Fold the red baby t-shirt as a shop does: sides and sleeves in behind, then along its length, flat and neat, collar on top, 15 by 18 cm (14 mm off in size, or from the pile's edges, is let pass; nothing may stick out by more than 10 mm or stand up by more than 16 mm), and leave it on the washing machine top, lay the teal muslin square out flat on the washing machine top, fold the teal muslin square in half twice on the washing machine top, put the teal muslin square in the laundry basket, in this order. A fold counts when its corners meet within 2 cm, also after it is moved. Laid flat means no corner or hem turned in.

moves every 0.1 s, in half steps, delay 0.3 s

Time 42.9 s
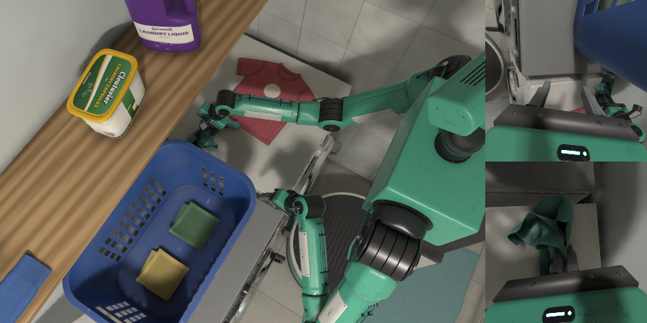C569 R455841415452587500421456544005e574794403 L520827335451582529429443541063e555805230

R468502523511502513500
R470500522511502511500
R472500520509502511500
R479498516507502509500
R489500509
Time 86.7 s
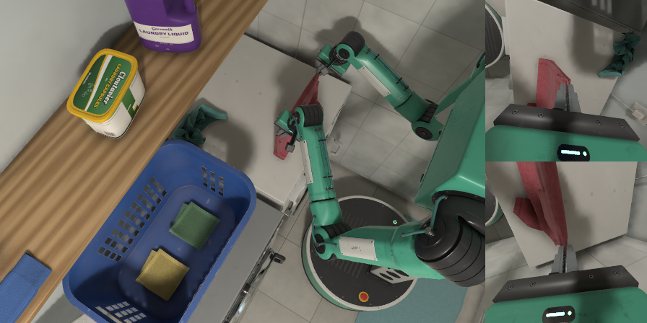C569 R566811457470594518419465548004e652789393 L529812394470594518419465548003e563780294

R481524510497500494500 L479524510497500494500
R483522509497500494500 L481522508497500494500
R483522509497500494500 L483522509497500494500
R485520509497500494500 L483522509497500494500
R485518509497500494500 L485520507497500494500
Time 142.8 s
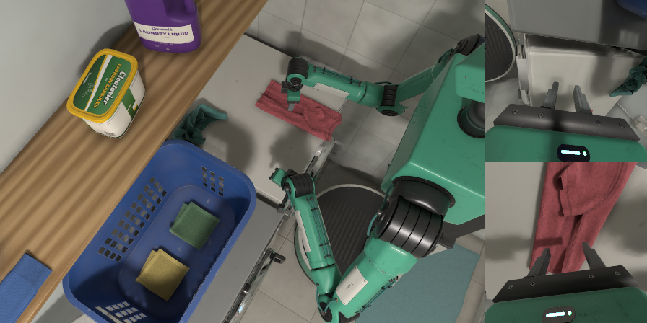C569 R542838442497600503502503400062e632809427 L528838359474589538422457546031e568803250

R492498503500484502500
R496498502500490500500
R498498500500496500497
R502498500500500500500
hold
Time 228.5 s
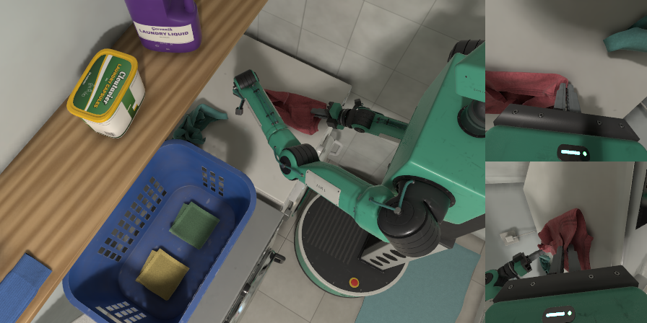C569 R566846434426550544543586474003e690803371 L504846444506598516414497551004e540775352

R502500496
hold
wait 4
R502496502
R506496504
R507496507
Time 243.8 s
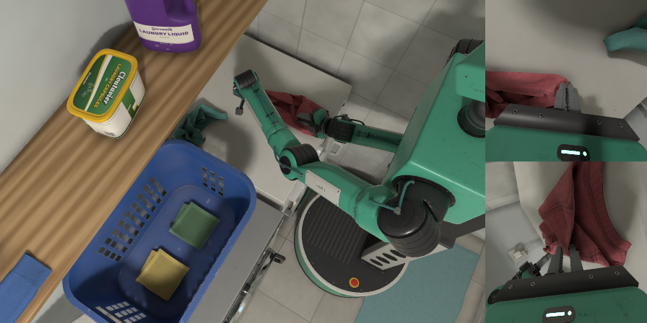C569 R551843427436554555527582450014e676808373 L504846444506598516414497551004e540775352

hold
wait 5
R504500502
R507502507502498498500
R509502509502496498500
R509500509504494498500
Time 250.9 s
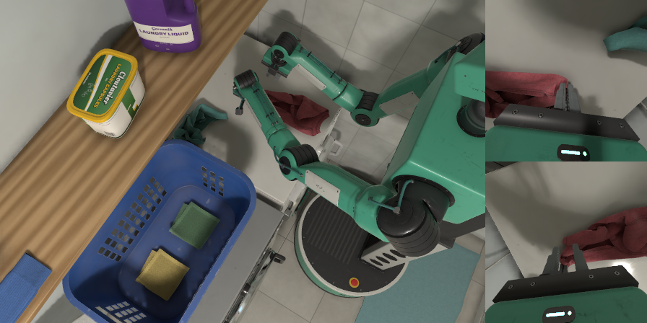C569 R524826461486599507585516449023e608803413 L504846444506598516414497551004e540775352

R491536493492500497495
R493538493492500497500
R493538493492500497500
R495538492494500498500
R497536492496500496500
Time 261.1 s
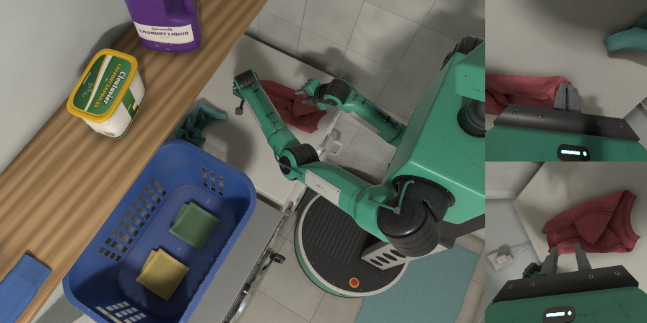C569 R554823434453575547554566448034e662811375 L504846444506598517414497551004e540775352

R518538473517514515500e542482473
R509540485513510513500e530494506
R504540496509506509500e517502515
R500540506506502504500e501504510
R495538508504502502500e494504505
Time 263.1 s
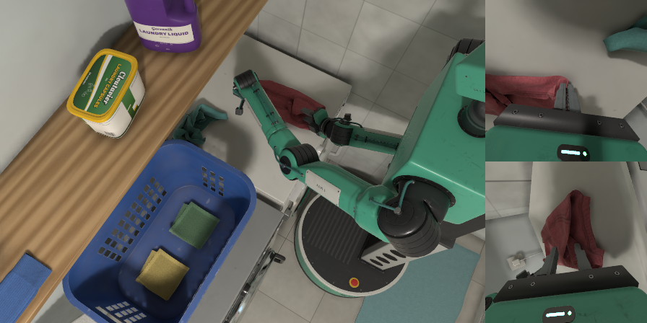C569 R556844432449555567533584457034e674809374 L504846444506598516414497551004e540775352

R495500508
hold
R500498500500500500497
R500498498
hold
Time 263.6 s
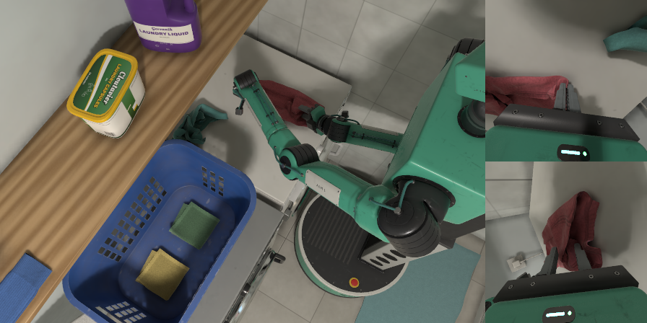C569 R554844435449555567533584457033e673810375 L504846444506598517414497551004e540775352

hold
hold
R500498496502502500495
R502498496502502500490
hold
R502498496500500500490
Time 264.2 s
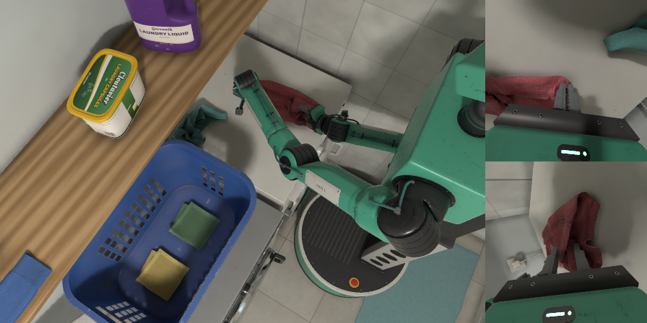C569 R554844435449555567533584457025e672810375 L504846444506598516414497551004e540775352

hold
R502500496500500500497
R502498496
R502498496500500500497
hold
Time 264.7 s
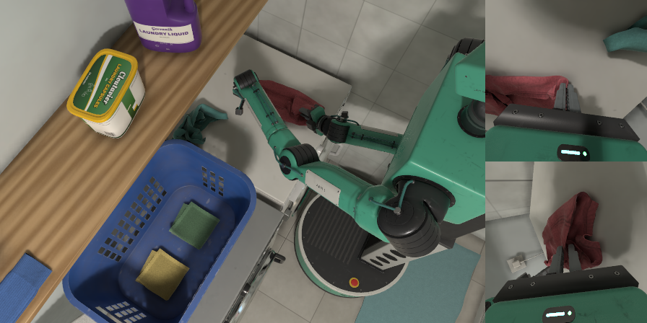C569 R554844435450554567533584457005e672809374 L504846444506598516414497551004e540775352

hold
R502500498
R502500496
hold
hold
hold
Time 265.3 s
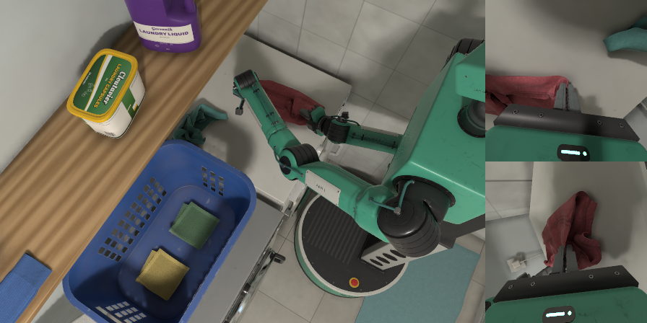C569 R555844434450554567533584457003e673809374 L504846444506598516414497551004e540775352

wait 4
R500494500502500504500
R500490500503500506500
R500486502505498508500
R498484502505498512500
R498484504507500515500
R498482504507500515500
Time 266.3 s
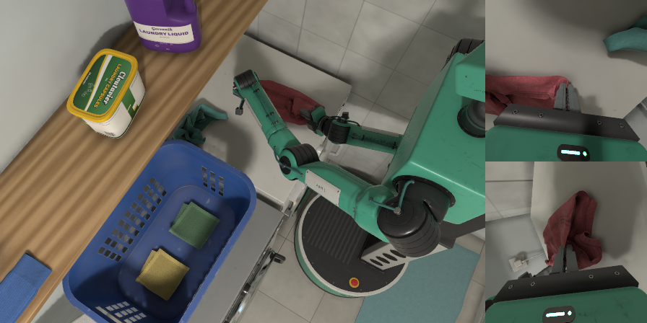C569 R554843434448552568530585458003e674809374 L504846444506598516414497551004e540775352

R500480504507500515500
R500480504507500517500
R498482504506500519500
R498482504506500519500
R500482506506500519500
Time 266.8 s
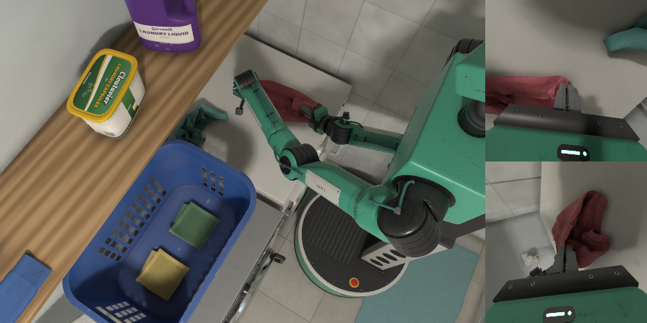C569 R554839436442541570519591463003e676808373 L504846444506598516414497551004e540775352

R501484506504500518500
R502486504505500514500
R500488502505500512500
R500492500
hold
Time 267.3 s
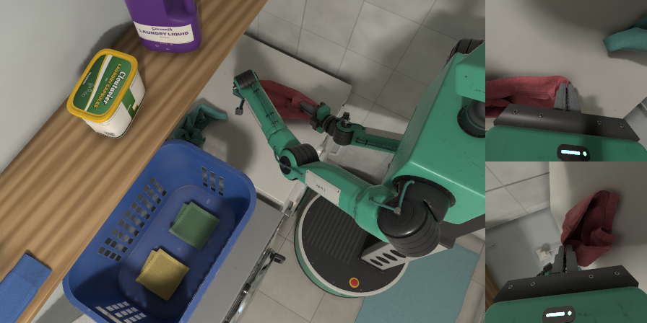C569 R553835438436527572503595468003e678808374 L504846444506598516414497551004e540775352

hold
hold
R502502496498500496500
R501506492499500492500
R501508488497500490500
R499510486497500488500
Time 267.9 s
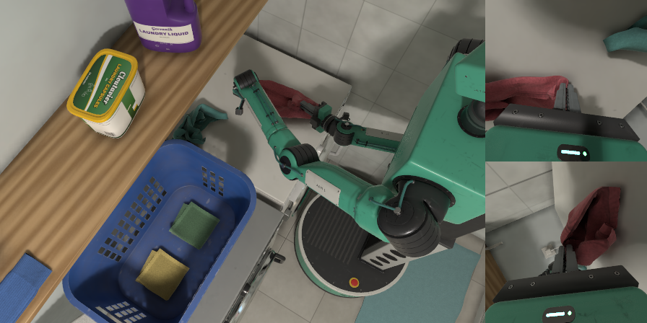C569 R553834438436524573500595469003e678808374 L504846444506598516414497551004e540775352

R499512486497500484500
R499512486497500484500
R499512484495502484500
R500512482496500482500
R500512480493498483500
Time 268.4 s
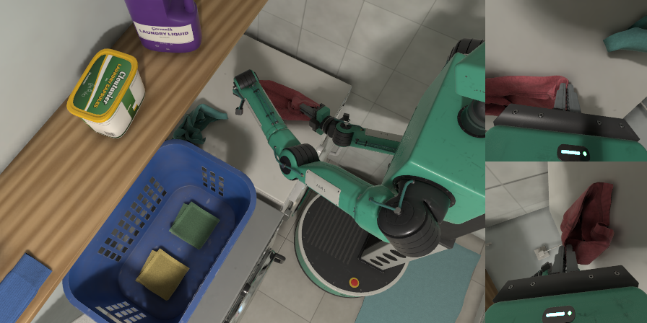C569 R553837435439534572512593466003e676808371 L504846444506598516414497551004e540775352

R498512480493498485500
R498512482493498487500
R498510482493498489500
R500508482493498489500
R500506482493496489500
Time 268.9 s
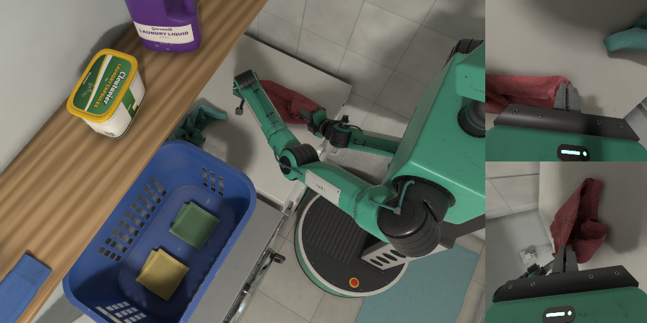C569 R552841431444546569525589461003e673808369 L504846444506598517414497551004e540775352

R499506484495498492500
R499504488497498494500e493506511
R499502492496498496500e497506516
R500500498498500498500e497504512
hold
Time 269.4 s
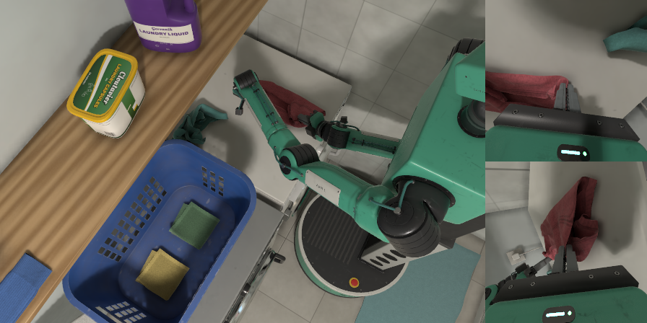C569 R552843427447555565534584457003e672808369 L504846444506598517414497551004e540775352

R502498498
hold
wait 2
R500496498500500498512
R502494496498498498514
R505492492498498498500
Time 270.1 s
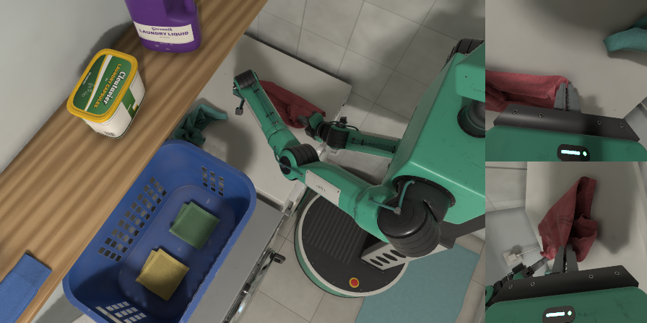C569 R552843426448556564535583456003e672809371 L504846444506598517414497551004e540775352

R509490489498500498500
R511488483498500498500
R516488479496500498503
R518488479496500498500
R515484483496502498500
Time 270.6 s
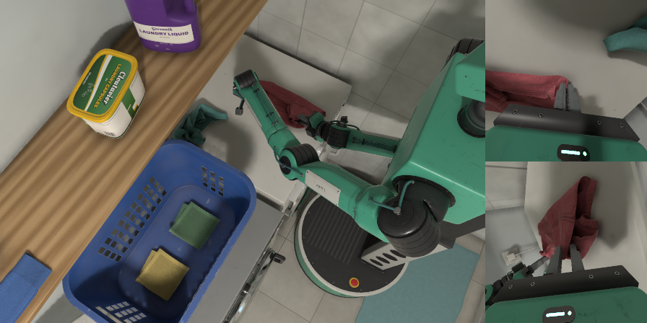C569 R553842425449558563537581455017e673808370 L504846444506598516414497551004e540775352

R513482487494504496500e498498496
R511478491493504493505e494502505
R509476493491506493500e489506509
R509476493491506493500e487506509
R507474493493506493500e485508511
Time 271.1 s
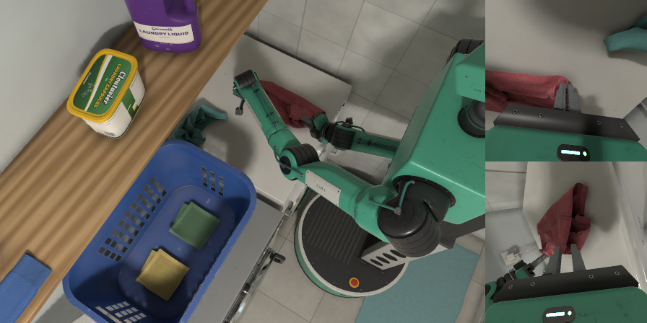C569 R556838421452563561539578451025e674807368 L504846444506598517414497551004e540775352

R506472495493504493504e483508513
R504474494493504493500e481508514
R504476496493504493500e479508512
R502478498492504495500e479506506
R500480498494504496500
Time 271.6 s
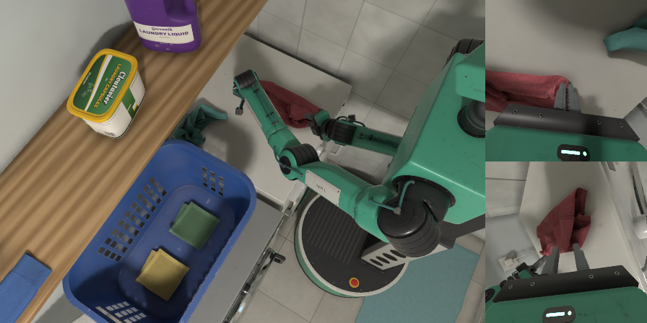C569 R558832419458570558541571443029e671809370 L504846444506598517414497551004e540775352

hold
R502494498
hold
hold
R502500500494504501500e495502508
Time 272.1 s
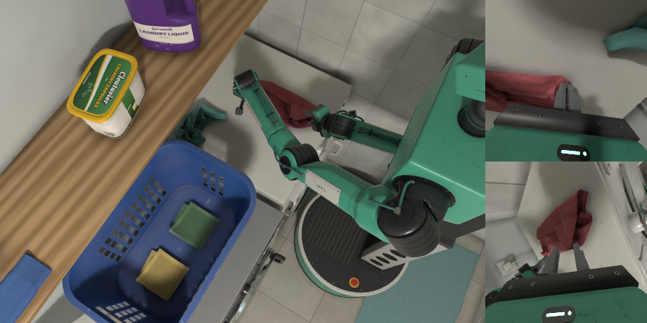C569 R558828419463574555542567439029e668809370 L504846444506598517414497551004e540775352

R502500500490508503500e491506515
R502498502486510505500e488508521
R502498502483512507500
R502498502479514506500e484502499
R504500500477514506500e485504511
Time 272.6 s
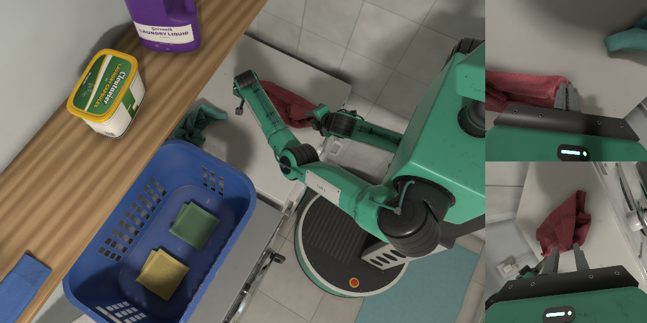C569 R559828419464577552538563433029e667810373 L504846444506598517414497551004e540775352

R504500502477516506500e486508523
R504500502477518508500
R502500502475518508500e480502494
R502500500473518508500e484504505
R504500502473518508500e488506519
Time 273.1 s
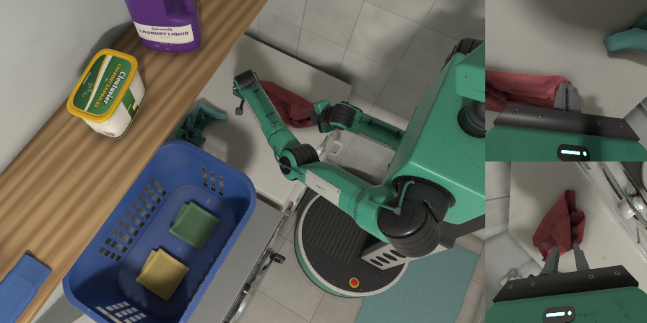C569 R559828420465584542526552418029e664811374 L504846444506598517414497551004e540775352

R504502502473518508500
R504502504475520506500e480500494
R504502502475522506500e482502500
R504502500480526502500e485504513
R504504500484530499500e484506519
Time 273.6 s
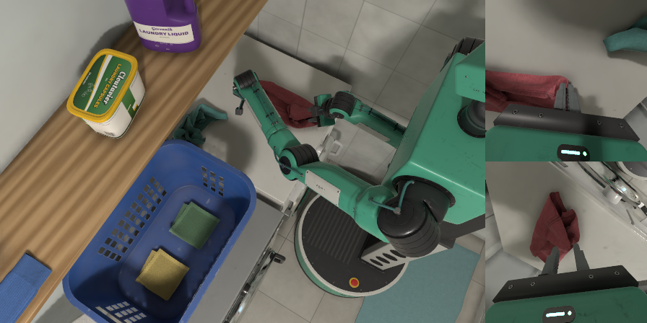C569 R560829422464590525506529405029e661811375 L504846444506598516414497551004e540775352

R502506502486530497500e480506518
R502506502486530497500e478502504
R504506502488530497500e480502504
R504506500488528497500e483504511
R504508500488526499500
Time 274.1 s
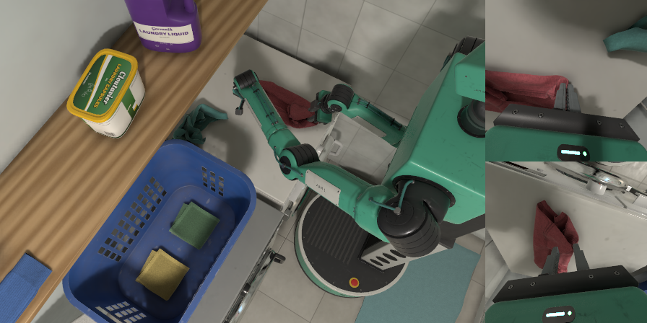C569 R560830422469593519483515403029e657812377 L504846444506598516414497551004e540775352

R502508502488524499500e485502509
R502506500490522497500e488504521
R502506500490520497500
R502506500492518499500e488500505
R502504498494516500500e493502509
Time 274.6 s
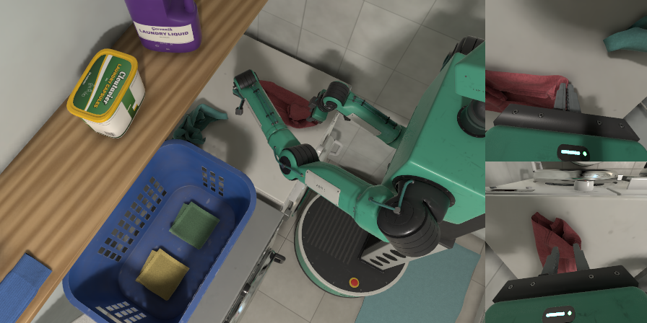C569 R560833423476596515459504409029e654813380 L504846444506598517414497551004e540775352

R502502498496510498500
R502500498
hold
hold
R502504496
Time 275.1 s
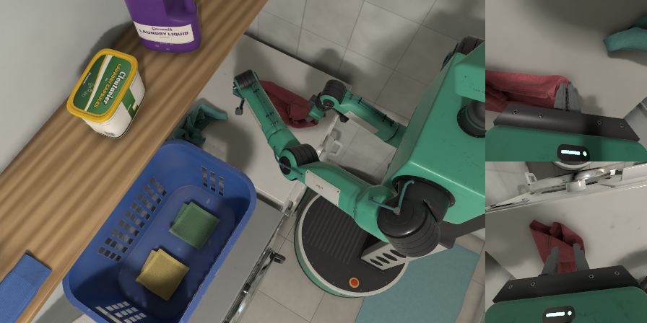C569 R561834423479597512449500414029e652813380 L504846444506598516414497551004e540775352

R502510496
R504514494
R504516494498500498500
R505520492
R505522492498500498497
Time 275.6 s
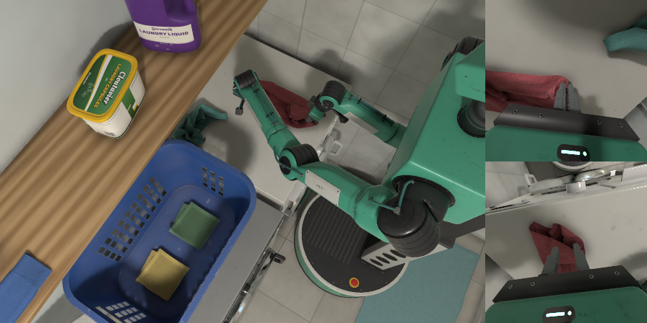C569 R561836423479597512449500414029e653813380 L504846444506598516414497551004e540775352

R504524494
R502522496500498498500
R502522496
R502522496500500500500
R502520498
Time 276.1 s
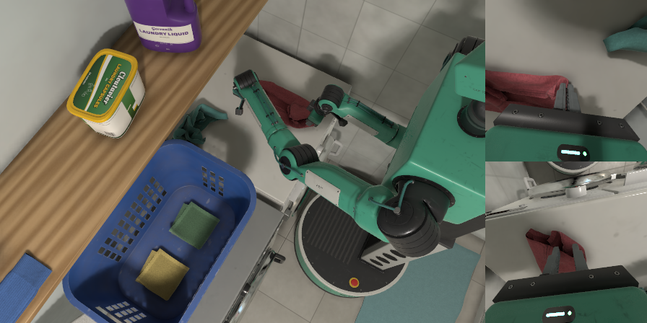C569 R562842422481598511449500414026e655813380 L504846444506598517414497551004e540775352

R502518498
R502516498
R502514498
hold
hold
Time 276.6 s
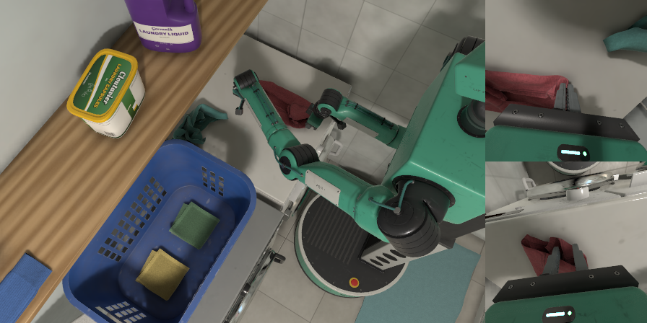C569 R562848421482598511449500414026e656813379 L504846444506598516414497551004e540775352

hold
R502498498500500500494
hold
R500498496
hold
hold
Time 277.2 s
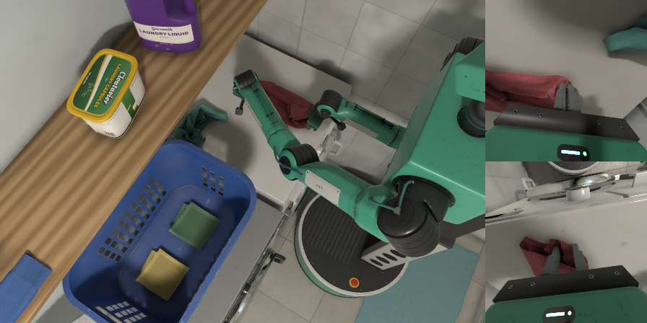C569 R562849421482598511449500414020e657813379 L504846444506598516414497551004e540775352

hold
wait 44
R502500498500500500494
hold
R500498498
hold
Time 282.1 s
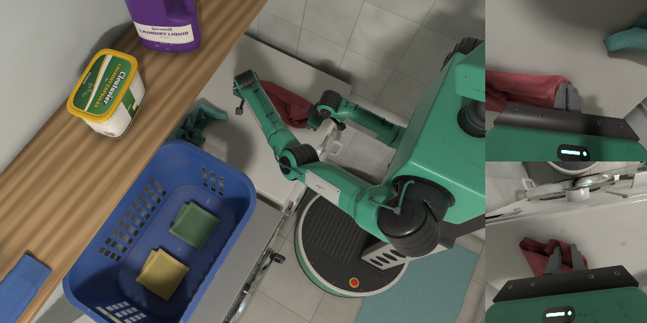C569 R562849421482598511449500414015e657813379 L504846444506598516414497551004e540775352

R500498498
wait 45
R502498498500500500496
hold
hold
R500498498500500500497
hold
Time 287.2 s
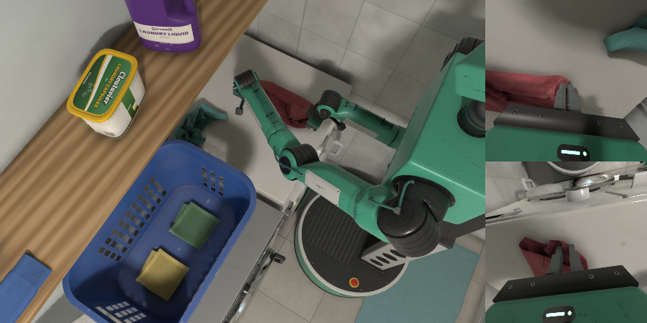C569 R562849421482598511449500414010e656813379 L504846444506598516414497551004e540775352

R500498498500500500505
hold
hold
hold
hold
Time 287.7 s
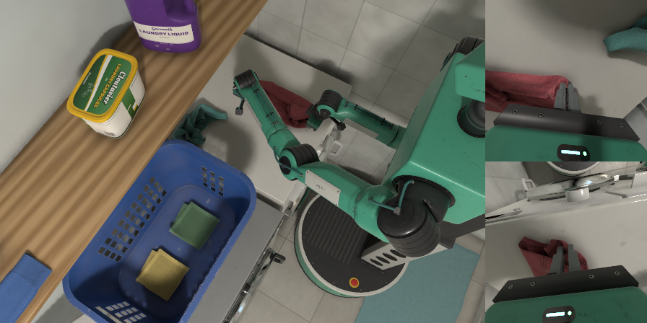C569 R562849421482598510449500414009e656813379 L504846444506598516414497551004e540775352

R500500498502500500497
hold
R502498498500500500500
R502498498500500500504
R502498498500500500495
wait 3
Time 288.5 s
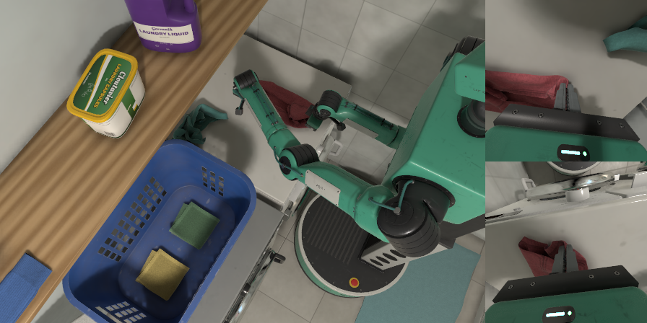C569 R562849421482598511449500414004e656813379 L504846444506598516414497551004e540775352

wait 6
R500488498502500502500 L496490496502496502500
R500478498502500504500 L492480495504494502500
R502470498502500504500 L491476493504492504500
R502468498504500504500 L491472493504490504500
R502466498504500504500 L491474493504488504500
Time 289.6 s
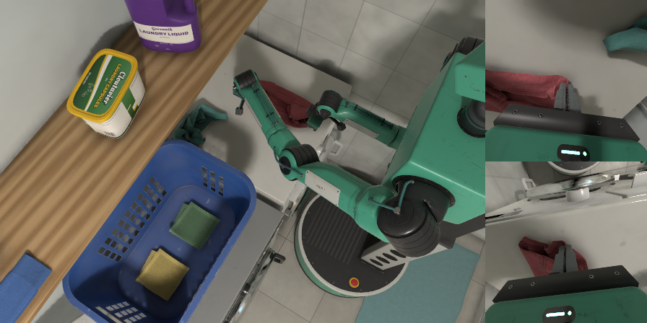C569 R562847421481597511449500414002e657813379 L504845444505598517413496549004e540776350

R502466500503500506500 L491472493506488504500
R502464500503500506500 L491470493505488506500
R502464500503500506500 L491468491505488506500
R502464502503500506500 L493470487506486504500
R501466506505500506500 L493470487506484504500
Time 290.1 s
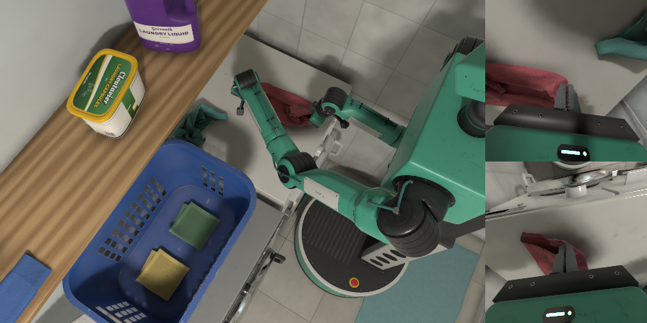C569 R562839421476596514449500414002e658812378 L501838443499598522409490541004e539780345

R503466510505498506500 L493470487506484502500
R503466516505498506500 L495470488508482503500
R504466524505498506500 L497470488508482503500
R501466532505498506500 L497468488508482503500
R501466538505498506500 L495468486508482503500
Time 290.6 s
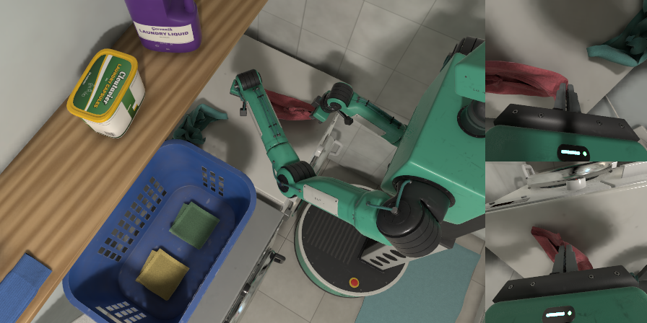C569 R563829424470594518450501414002e659813379 L498830440491596527405484526004e539785339

R501466542505498506500 L497468486508480503500
R500466544505498506500 L497468486508480505500
R498466544505498508500 L497468486510480505500
R497466542505498508500 L497468484510480503500
R495466540505498508500 L497466484510480503500
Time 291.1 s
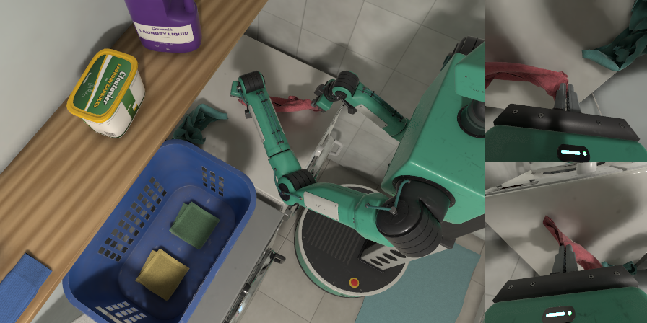C569 R563821434464591522451502413002e657814386 L497822437483594531402480508004e540788334

R493466538507496507500 L497468484510478501500
R491466537507496507500 L497466486512478499500
R487464539505498506500 L499466486512478499500
R487464539505498506500 L499466484512478499500
R485466539505498506500 L500466482512478499500
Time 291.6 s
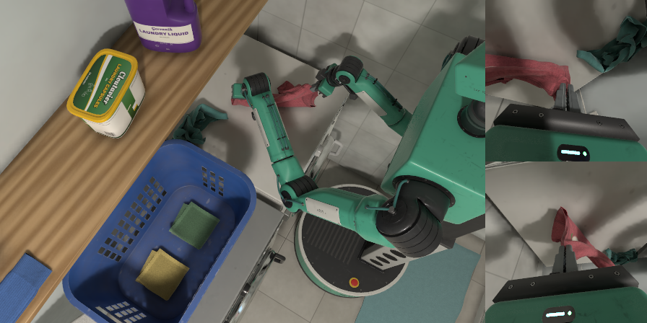C569 R561813444458587525454503411002e654815395 L496814433476590535403478489004e543792331

R483468539505498506500 L499466484512478499500
R481466537506498504500 L501468484512478499500
R479466536508498505500 L501466484512478499500
R477466534507496507500 L501468484512478499500
R477466532505496506500 L501468484512478499500
